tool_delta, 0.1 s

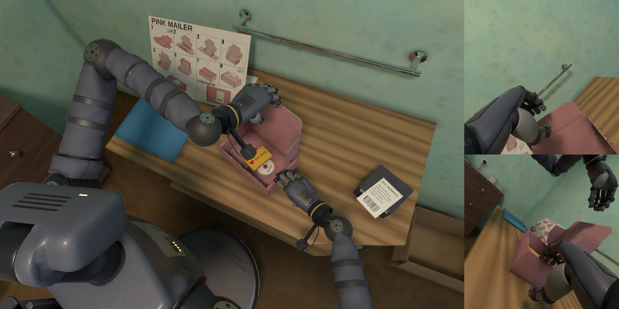R 64 880 278, -30 81 50, -54 -58 62, 61, tips 15 9 125, 21 84 125, 4 85 125, -13 85 122, -27 87 109. L 24 612 407, 34 88 33, -63 47 -61, 29, tips 15 -24 124, 21 -68 125, 4 -69 125, -13 -70 122, -27 -72 109. Base. Camera 945, -11 90 42, 99 12 0

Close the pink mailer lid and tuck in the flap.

R502491510504501500485t500500500i501498500m500484498 L500470524503500500498t500498500m500501500r500500500l500500500
